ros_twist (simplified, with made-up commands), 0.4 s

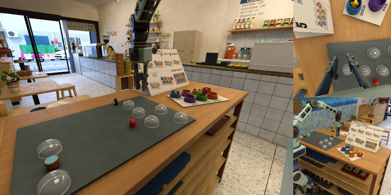R 634 -113 91, 1 -3 -100, -99 -15 0, 33. Base. Camera 135 304 272, 69 -63 -35, -67 -74 1

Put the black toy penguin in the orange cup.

twist: {linear: {x: 0.082, y: 0.215, z: 0.001}, angular: {x: 0.06, y: 0.01, z: -0.46}}
gripper: {position: 0.033}
cmd_vel: {linear: {x: 0.000, y: 0.000}, angular: {z: 0.000}}
